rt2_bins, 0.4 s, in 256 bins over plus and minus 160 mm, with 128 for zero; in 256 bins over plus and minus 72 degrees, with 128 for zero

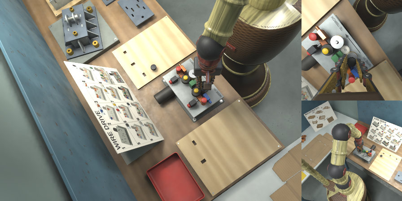R 471 77 105, 0 0 -100, -70 71 0, 25. Camera 776 287 1007, -11 -33 -94, -72 68 -15

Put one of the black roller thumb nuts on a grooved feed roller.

0 128 128 128 128 128 105 187
